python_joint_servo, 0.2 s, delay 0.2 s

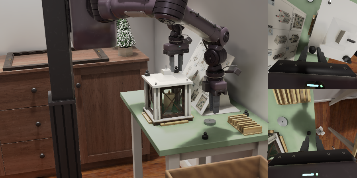R joints 98 60 -124 99 -63 0 -54, 455 -338 132, 0 0 -100, 2 -100 0, 22. L joints 101 17 -111 103 -70 6 100, 423 27 202, 0 0 -100, -97 -25 1, 31. Torso joints 813. Base. Camera -124 -1646 682, 19 93 -31, 98 -21 -4
right.servo_j([1.717, 1.046, -2.161, 1.723, -1.095, 0.004, -0.938])
right.gripper.move(0.022)
left.servo_j([1.755, 0.294, -1.938, 1.795, -1.223, 0.104, 1.738])
left.gripper.move(0.031)
torso.move(0.813)
base.move(0.000, 0.000, 0.000)

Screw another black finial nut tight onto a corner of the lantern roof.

right.servo_j([1.719, 1.046, -2.161, 1.723, -1.097, 0.004, -0.937])
left.servo_j([1.708, 0.313, -1.882, 1.791, -1.276, 0.068, 2.590])
